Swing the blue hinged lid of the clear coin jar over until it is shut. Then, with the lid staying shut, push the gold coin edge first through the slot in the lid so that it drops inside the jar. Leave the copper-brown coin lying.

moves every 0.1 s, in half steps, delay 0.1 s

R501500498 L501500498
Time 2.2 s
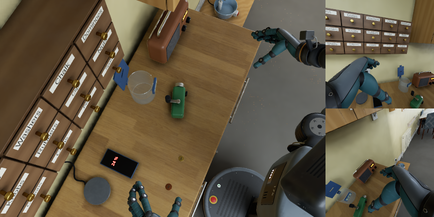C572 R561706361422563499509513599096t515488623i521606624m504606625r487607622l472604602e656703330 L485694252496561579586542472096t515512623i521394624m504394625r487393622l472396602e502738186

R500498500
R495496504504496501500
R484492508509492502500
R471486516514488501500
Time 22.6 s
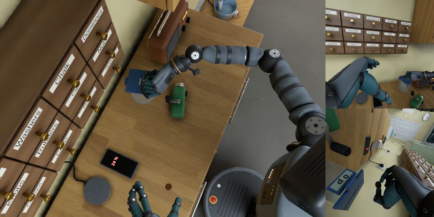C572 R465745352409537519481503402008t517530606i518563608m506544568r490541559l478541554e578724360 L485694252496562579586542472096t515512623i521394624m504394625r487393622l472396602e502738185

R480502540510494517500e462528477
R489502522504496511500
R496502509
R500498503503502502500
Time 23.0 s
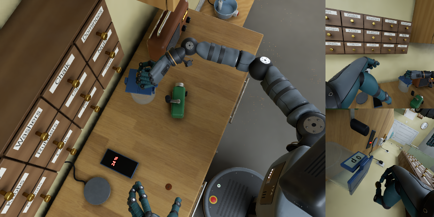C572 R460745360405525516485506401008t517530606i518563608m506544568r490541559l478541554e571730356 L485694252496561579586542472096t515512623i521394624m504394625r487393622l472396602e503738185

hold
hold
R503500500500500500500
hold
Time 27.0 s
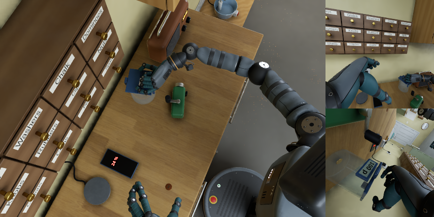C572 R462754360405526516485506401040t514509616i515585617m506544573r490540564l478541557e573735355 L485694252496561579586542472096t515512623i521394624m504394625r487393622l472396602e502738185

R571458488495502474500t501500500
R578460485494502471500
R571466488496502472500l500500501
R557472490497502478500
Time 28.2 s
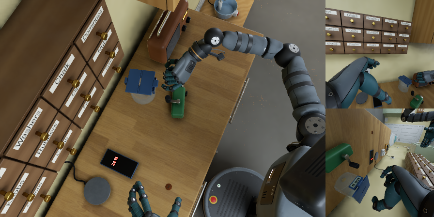C572 R487741356420557517485507401041t515508617i515585618m506544574r491540566l478539560e591721363 L485694252496561579586542472096t515512623i521394624m504394625r487393622l472396602e502738185

hold
hold
hold
hold
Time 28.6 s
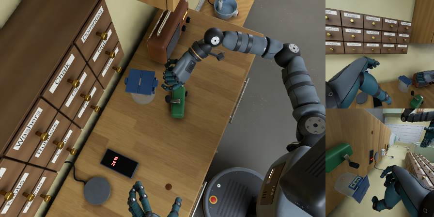C572 R487741356420557517485507401041t515508617i515585618m506544574r491540566l478539560e591721363 L485694252496561579586542472096t515512623i521394624m504394625r487393622l472396602e502738185

done
